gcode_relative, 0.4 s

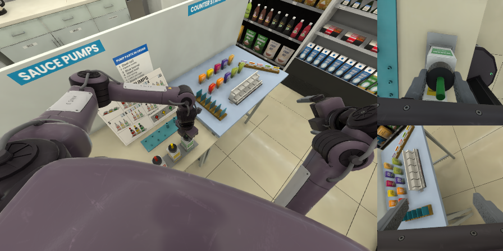R 493 -290 1192, 64 0 -77, -58 -65 -49, 110. L 413 127 922, 0 0 -100, -46 -89 0, 43. Base. Camera 119 21 1580, 47 16 -87, 31 -95 0

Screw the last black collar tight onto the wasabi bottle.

T1 G91 G1 X-0.2 Y0.3 Z0.2
T2 G91 G1 X0.0 Y-0.5 Z-0.5 A0.3 B0.2 C-47.4 S36.8
